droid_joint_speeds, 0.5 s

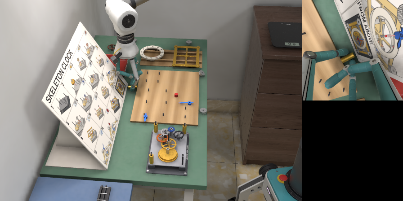R joints 93 36 -103 57 -83 78 -94, 689 -261 12, -1 0 -100, 41 -91 0, 41, tips 0 -18 199, -39 -22 133, -15 9 199. Torso joints 303. Base. Camera 770 931 946, -10 -76 -65, -99 15 -2

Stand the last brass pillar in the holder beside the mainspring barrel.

[0.00, 0.00, 0.00, 0.00, 0.00, 0.00, 0.00, 0.80, 0.000, 0.011, 0.002, 0.000, 0.000, -0.012, 0.007, -0.003, 0.002, 0.000, 0.000, 0.000, 0.000]
